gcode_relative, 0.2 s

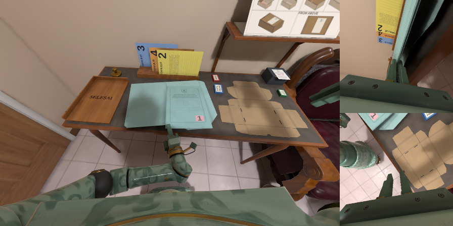R 377 -500 294, 13 23 -97, 87 -50 0, 19. L 429 -12 58, 98 18 -8, -8 -1 -100, 4. Base. Head -3 54. Camera 151 -4 572, 58 -3 -81, -5 -100 0

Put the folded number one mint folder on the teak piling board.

T2 G91 G1 X-0.7 Y0.4 Z0.1 A0.0 B0.0 C0.0 S0.0
